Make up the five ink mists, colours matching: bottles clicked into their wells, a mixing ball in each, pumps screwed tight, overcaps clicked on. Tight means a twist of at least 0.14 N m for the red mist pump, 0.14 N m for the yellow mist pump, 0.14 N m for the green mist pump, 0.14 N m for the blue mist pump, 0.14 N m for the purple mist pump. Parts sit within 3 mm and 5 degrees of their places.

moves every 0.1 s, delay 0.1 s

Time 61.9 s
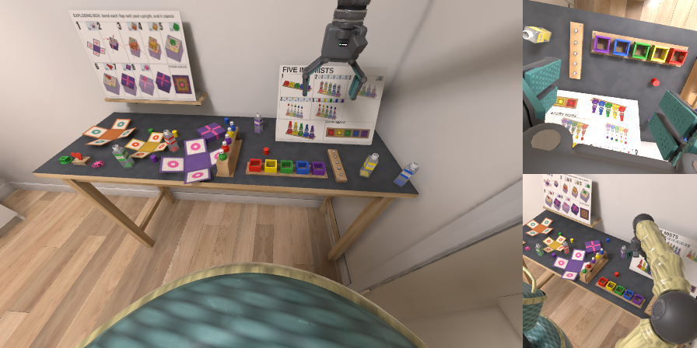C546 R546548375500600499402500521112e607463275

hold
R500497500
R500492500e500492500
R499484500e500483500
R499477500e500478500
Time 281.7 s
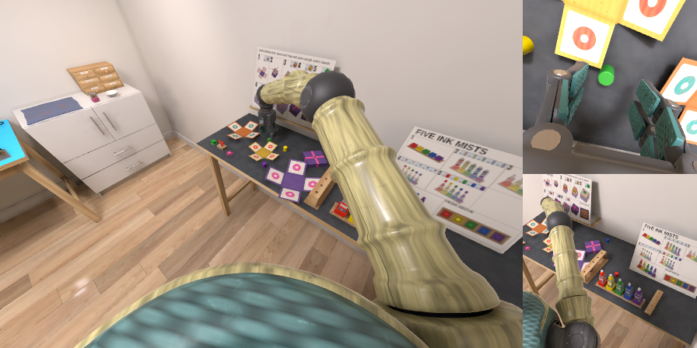C546 R510639466509599511422500562058e537540351

R501501499500488500500
R501501498500485500500
R501501498500483500500
R501502498500482500500
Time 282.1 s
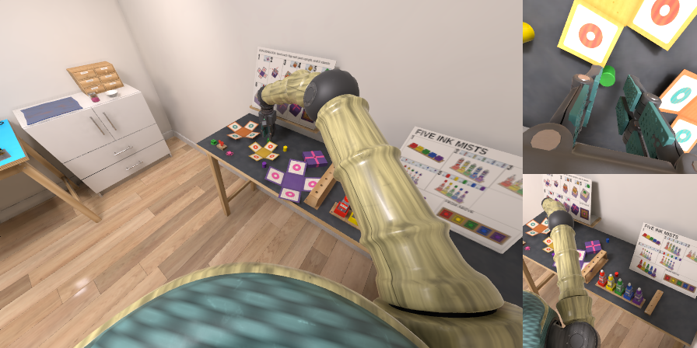C546 R510640466507599512412500548030e539539351

R501502498500482500500
R501502498500483500500
R501502498500483500500
R501501498500482500500
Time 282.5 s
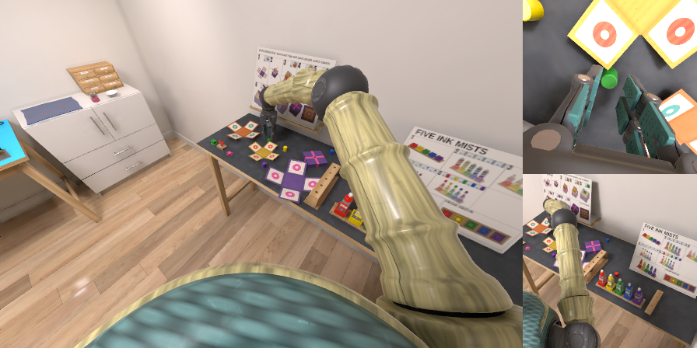C546 R511641465503599514403500524030e543537351

R502501498500483500500
R501502499500485500500
R501503499500487500500
R500507499500491500500
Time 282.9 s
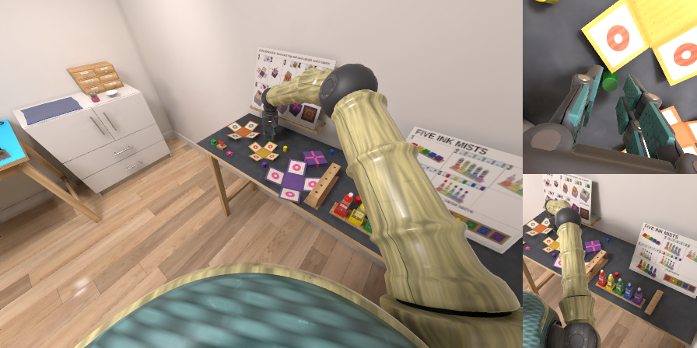C546 R511642464500599514400500499030e548537352

R500512500500495500500
R499512500
R499509500
R500504500500500500500
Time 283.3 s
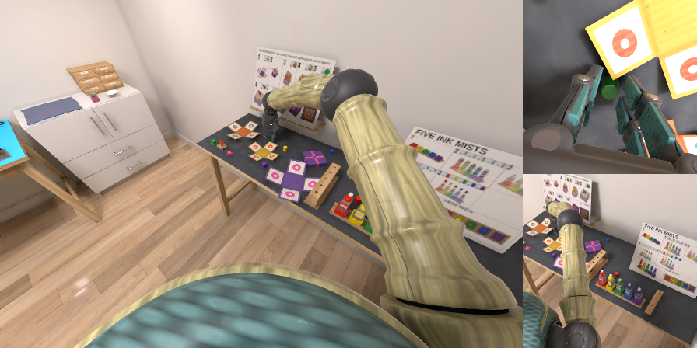C546 R511646464499599514401500490030e549540352

hold
R500500500
R499500499500500500470
hold
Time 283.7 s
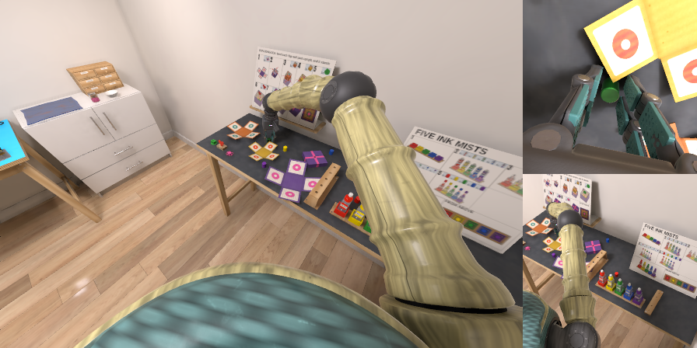C546 R511647464499599514401500490030e549541353

R500500500
hold
R500500500
hold
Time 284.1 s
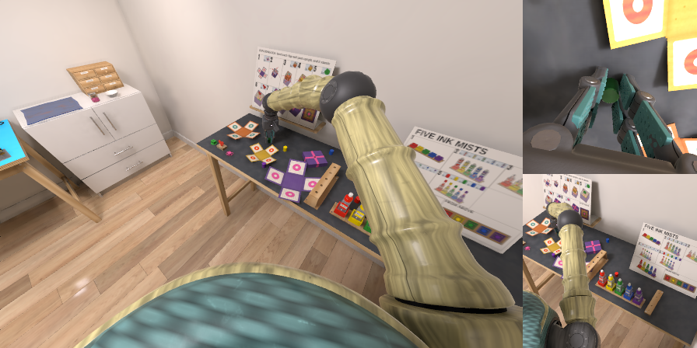C546 R511647464499599514401500490018e549541353

hold
R500493500e505498500
R500486500e506494499
R501477500e503487497
R501472498
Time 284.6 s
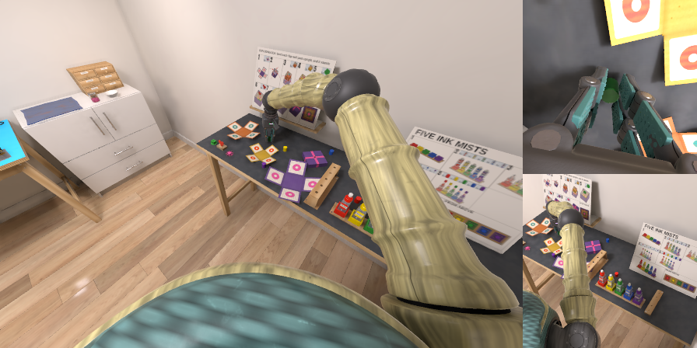C546 R511644464499599514401500490018e550539352

R506473491500502500500
R512481481500504500500
R521485469500506500500
R526486460499507500500
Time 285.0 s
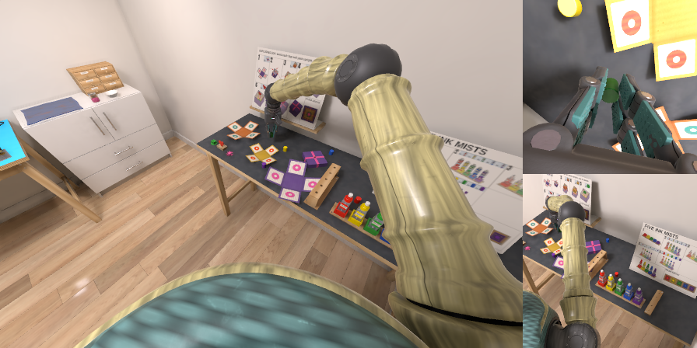C546 R515634459499599515400500494018e553528349

R529486456499508501500
R530488455499509500500
R530489455499508500500
R530490454499508500500e518462474
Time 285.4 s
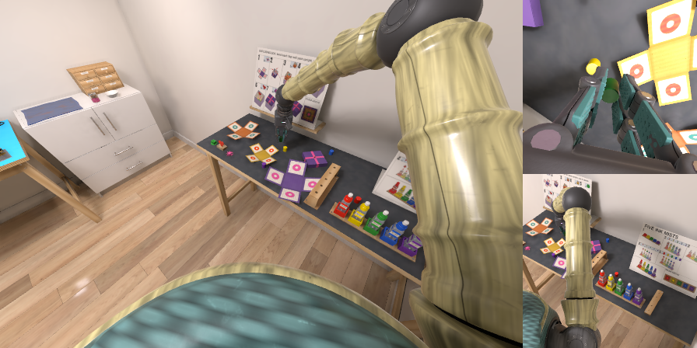C546 R527629440501599515400500506018e561507339

R530490454499507500500
R531491454498507500500
R530491455498507500500
R530492455499507500500
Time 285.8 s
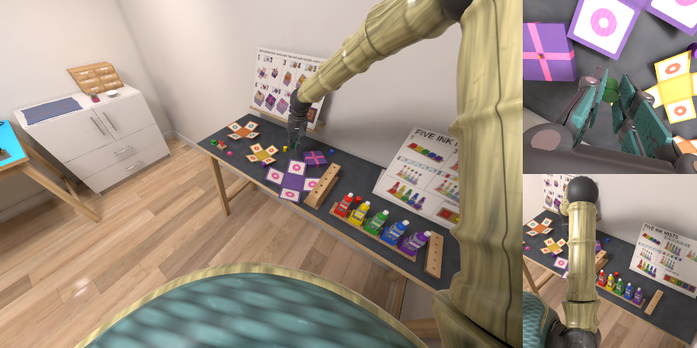C546 R540624421502599514401499517018e568491327

R530492455499507500500
R531492454499506499500e513474471
R530492454499506499500
R531492455499506500500
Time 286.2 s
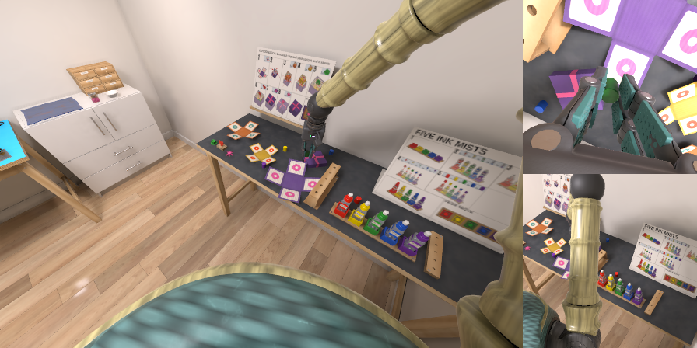C546 R553621401503599514403500526018e573478314

R530492455499506500500
R531493455499507500500
R530494455499507500500
R530494454499507499500
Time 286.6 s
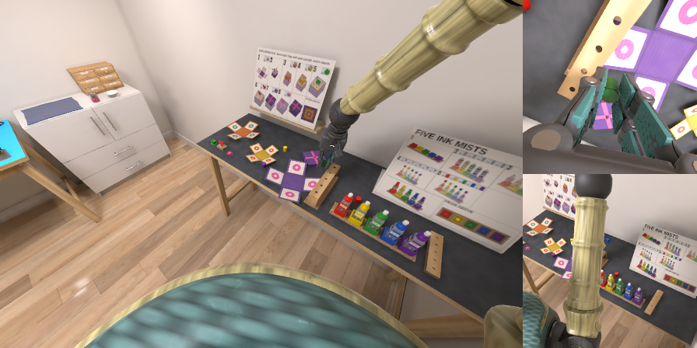C546 R566618382504599514406499535018e578468301

R531494454499507499500
R531494454499507500500e512484468
R531494455499507500500e513486468
R531495455499507499500e509487468
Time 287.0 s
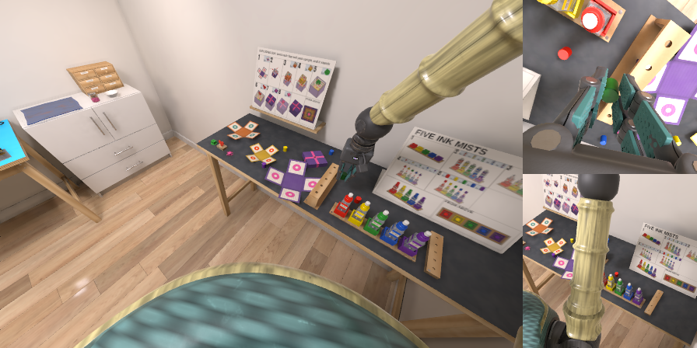C546 R579615362505599513410499545018e582460287

R530496455499508499500e506487468
R530496455500508499500
R530497457499509500500
R528498460499509500500
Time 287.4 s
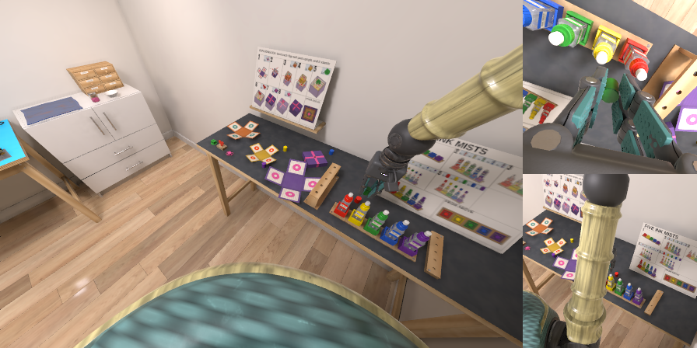C546 R592613342507599513416499554018e586455273

R523500467499507499500
R517502474499505499500
R511503483499503499500
R507504491500502499500
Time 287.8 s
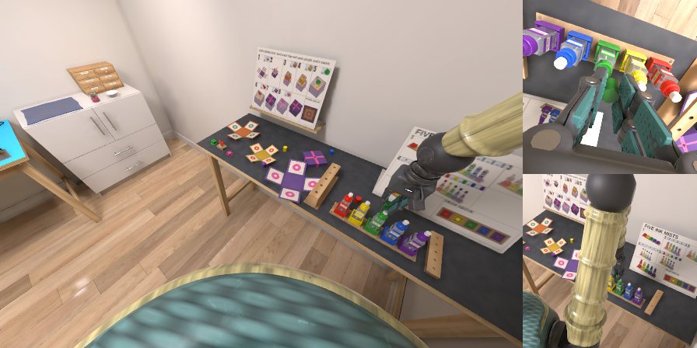C546 R601614329508599511422499562018e588452264

hold
hold
hold
R500500500
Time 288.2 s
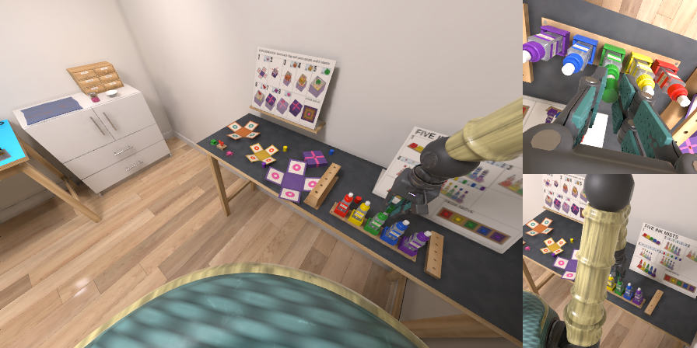C546 R602614328509599511422500563018e587452264

R500501500
R500507499
R500513499
R500516500
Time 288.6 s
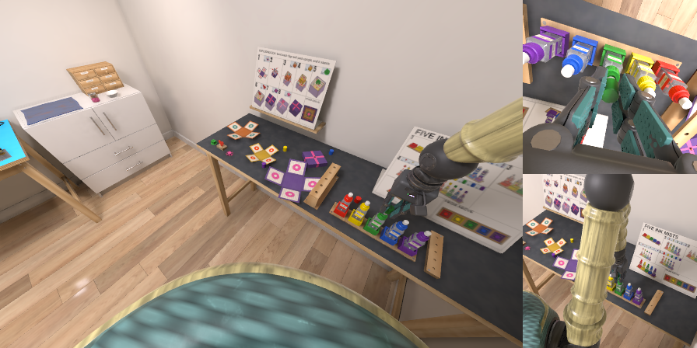C546 R602616327509599511422500563018e587452265

R500514501
R499511500
R500509500
R500510500
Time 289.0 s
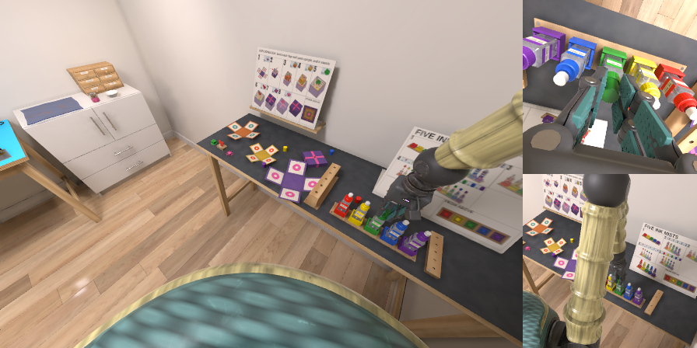C546 R602621328509599511422500563018e586454272

R500512500
hold
hold
R500505500
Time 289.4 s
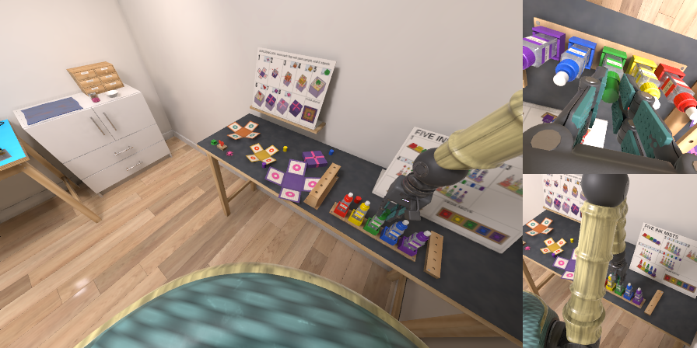C546 R603621328509599512422500563018e586454273

R500499499
R500497499
hold
hold
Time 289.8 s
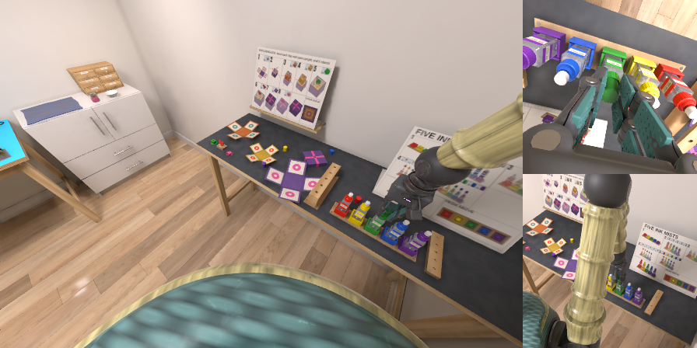C546 R602620327509599511422500563018e586454271

hold
R500500500499500500521
hold
R500499500500500500500
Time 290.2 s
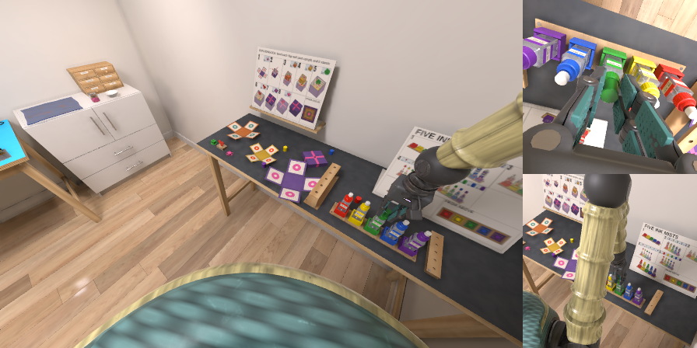C546 R602620327509599511422500563030e587454271

hold
hold
hold
R500504500499500501500
R500509501497500503500
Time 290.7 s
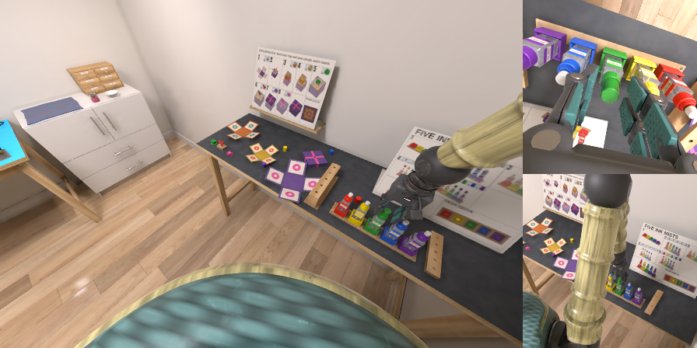C546 R602620327509599511422500563039e587454270

R501516501493500505500e534514510
R501521501491500507500
R501524502494500505500
R500525501
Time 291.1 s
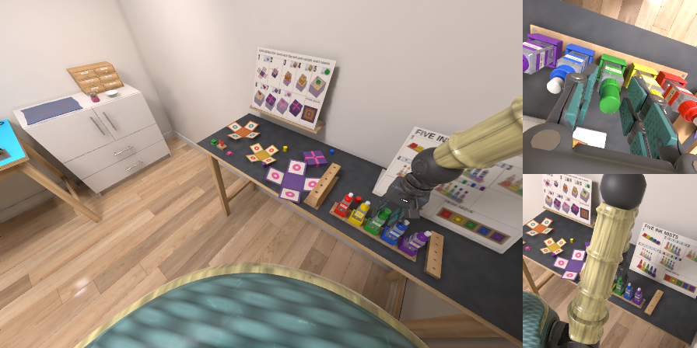C546 R603626328502600502422500563039e599460274

R498519500
R498511499500500500500
R500505499
hold
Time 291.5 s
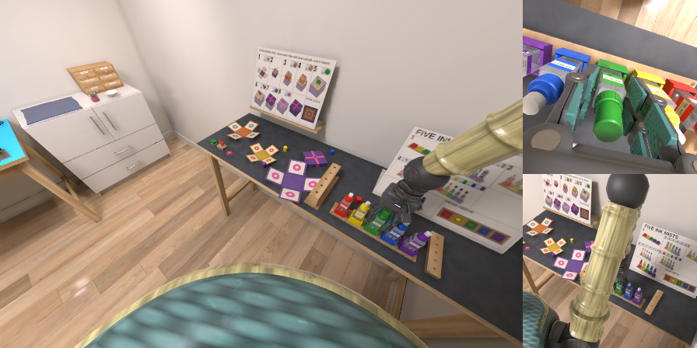C546 R603634328500600500422500563039e602465283

hold
R499499500500500500461
hold
hold
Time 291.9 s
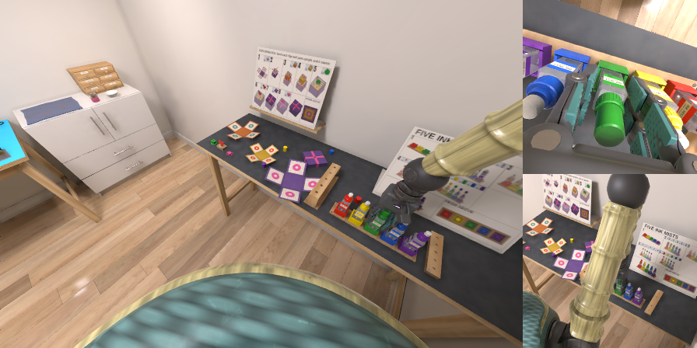C546 R603635328500600500422500563036e602465283

hold
hold
hold
R500504500
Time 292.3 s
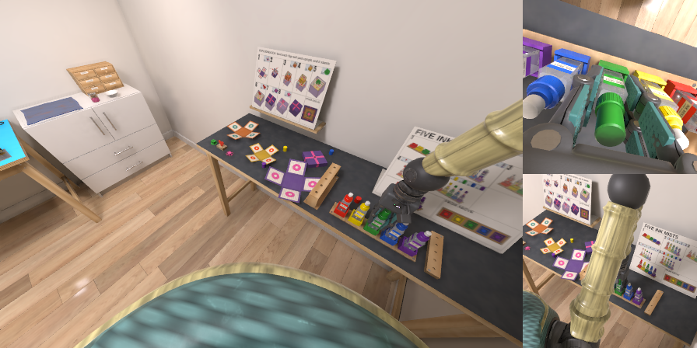C546 R603635328500600500422500563029e602465283

R500508500
R500511500
R500512500
hold
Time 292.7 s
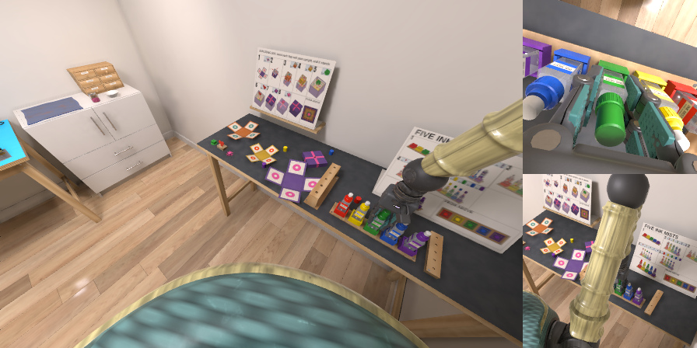C546 R603635328500600500422500563029e602465285

hold
R500505500
R500499500
R500498500
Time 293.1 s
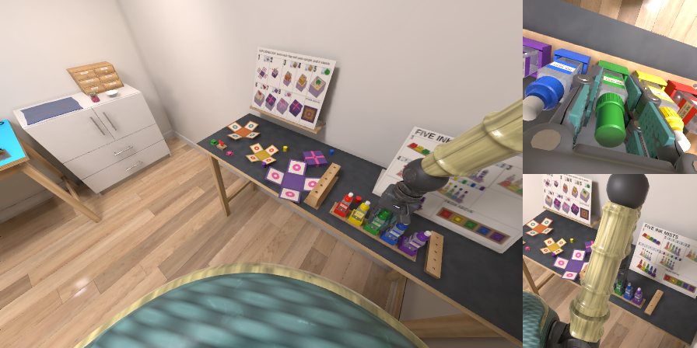C546 R603635328500600500422500563029e602465284

hold
R500498500
hold
R500498500500500500510
hold
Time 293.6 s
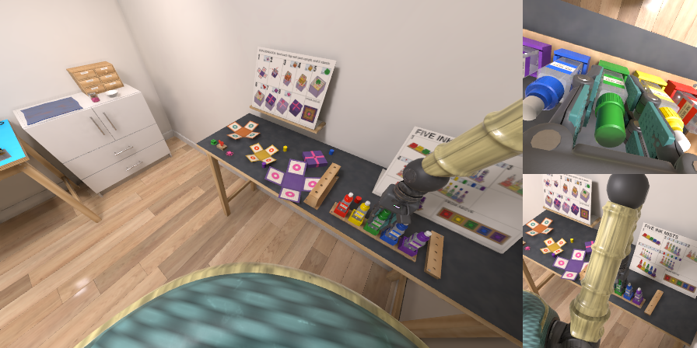C546 R603635328500600500422500563029e601465284

hold
hold
hold
hold
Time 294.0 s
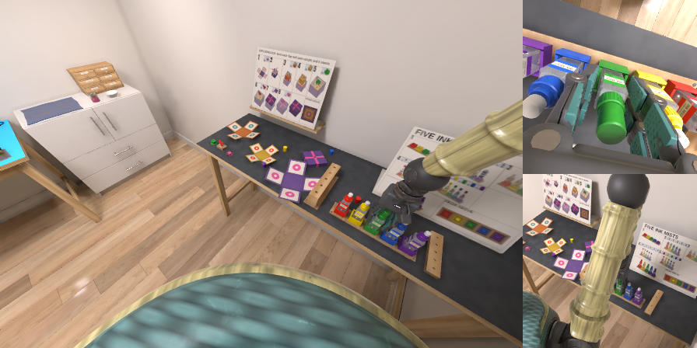C546 R603635328500600501422500563039e601465283

R499493500
R499485500
R500472499
R500462499e503483459
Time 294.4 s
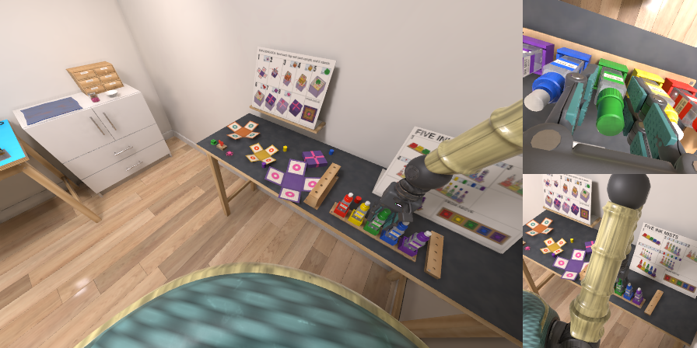C546 R603632328500600500422500563039e601463280

R499460500e503484457
R498464501
R490475509499501500500
R479485518500503499500
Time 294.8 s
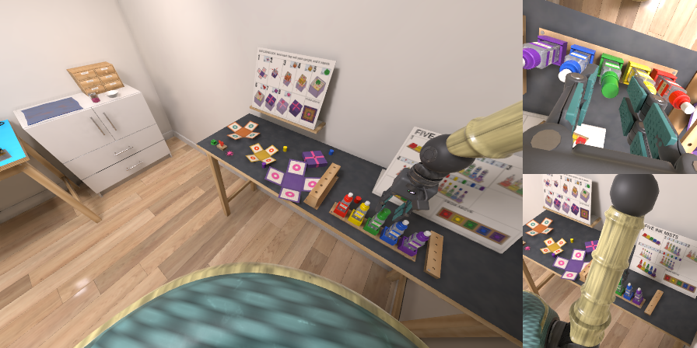C546 R602616328500600501422499563039e602456263

R468495528501504499500
R461500533501505499500
R458503535501505499500e469503533
R458505536502505499500
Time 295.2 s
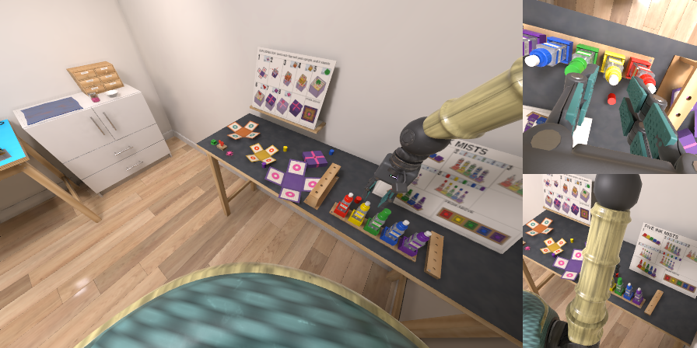C546 R591612338502600501426501567039e590455270

R458507535502505500500
R457508536502504500508
R457509536502504500500
R458510535501504500513
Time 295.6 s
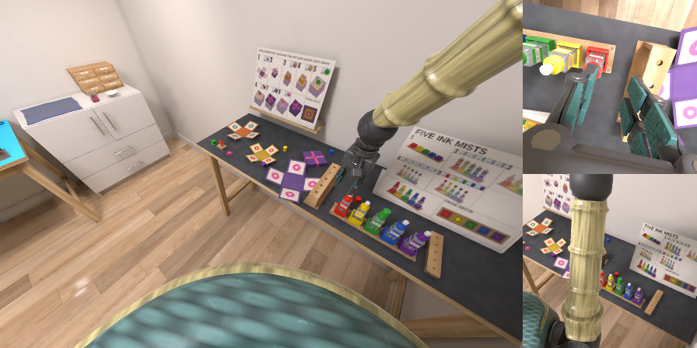C546 R573615353504600503431501572040e575457284

R458510535501504500500
R458510536502504499507e467515528
R458511535502503499500e467516527
R459512535502503500500
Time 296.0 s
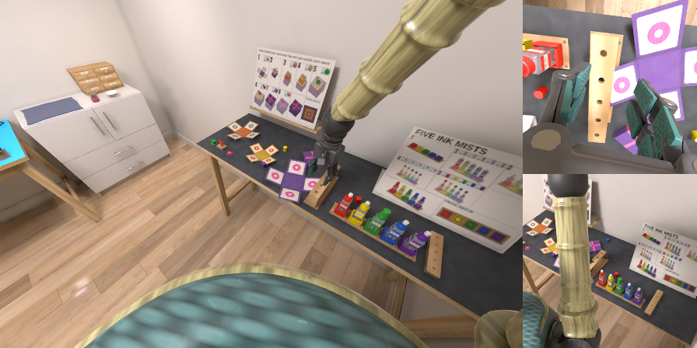C546 R555619368506600504436501576060e559463297

R459512535502504500500
R459512535501504499500
R459513535501504499500e468522523
R458514535502504499500e482524524
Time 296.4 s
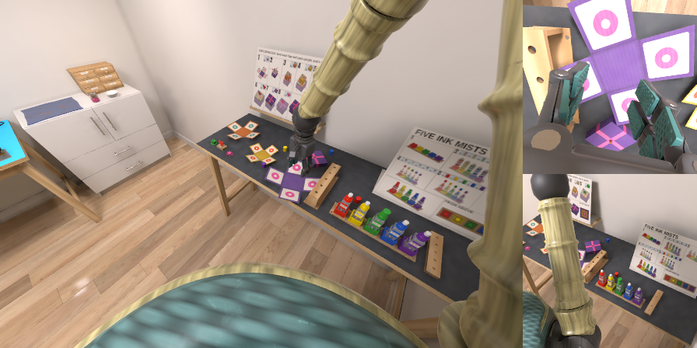C546 R537624383507600504440501580060e544471308

R460514534502504499500e491525526
R461514534502504500500e493526526
R460515534502505499500e495529528
R460516533502505499500e499533529
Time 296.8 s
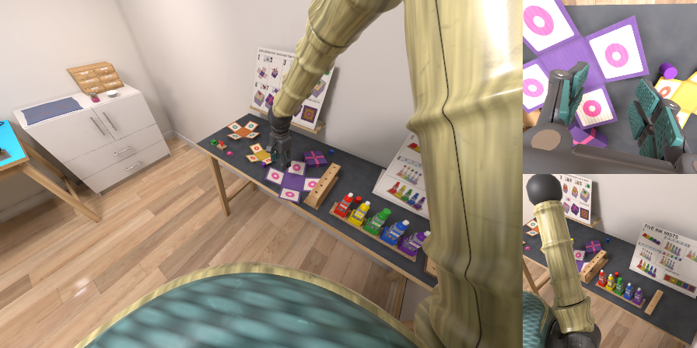C546 R520630398509599505445501583060e537482319

R465516530502504499500e502532527
R473515524501504499500e503529523
R482512516e503522517
R490510509501501500500e503514510
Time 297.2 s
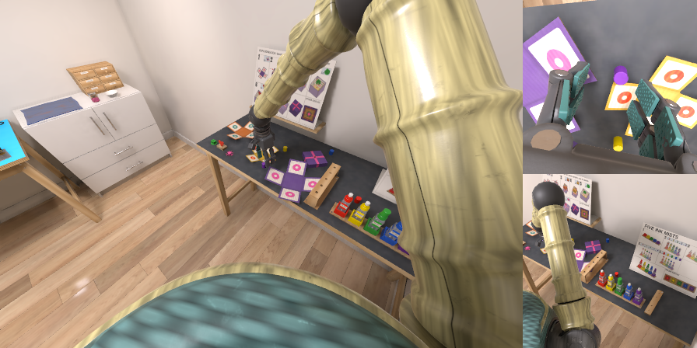C546 R505637411512599506451501587060e537496330

R496505504e502506504
Re501501501
hold
hold
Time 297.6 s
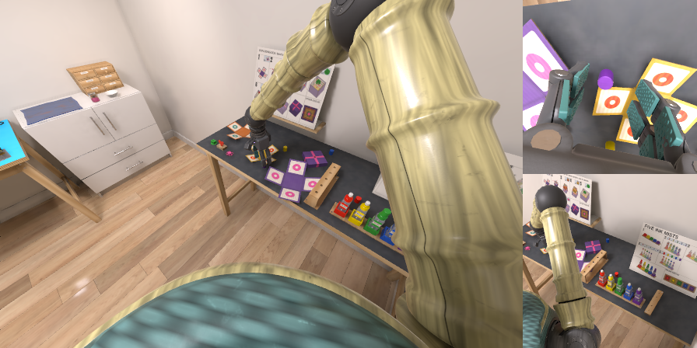C546 R502640413512599506452500588060e538500333

R500500500501500500468
hold
R500500499500500500500
hold
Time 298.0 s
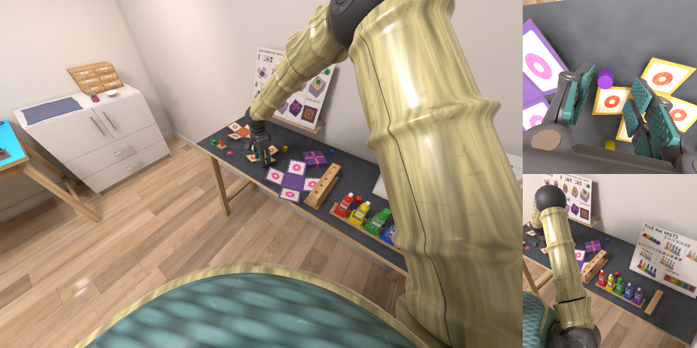C546 R502640413512599507452500588037e538499333

R501501500
R503506498e509504504
R505511496e516507507
R504513497e511508507
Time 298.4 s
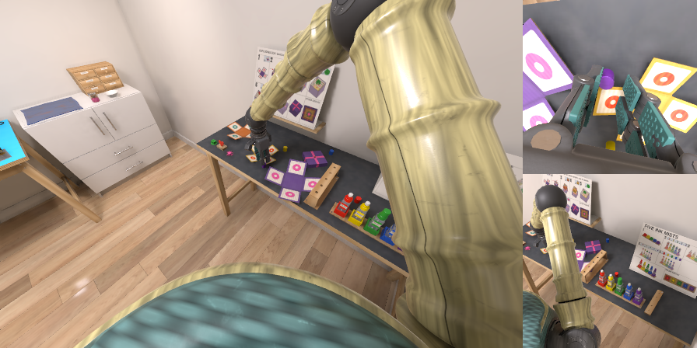C546 R503641413512599507452500587028e539500334

R501511499
R499507499
hold
hold
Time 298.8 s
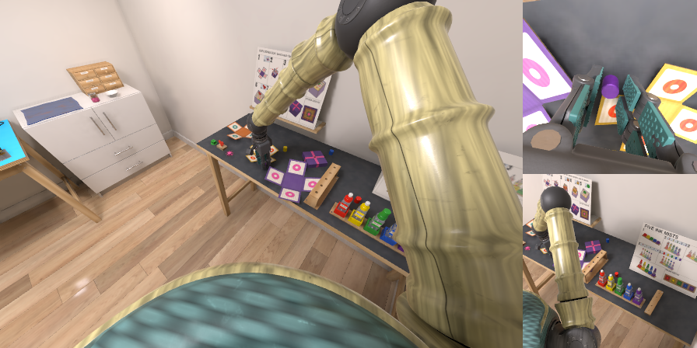C546 R504645412512599507452500588028e542503336

R500499500500500500471
hold
hold
hold
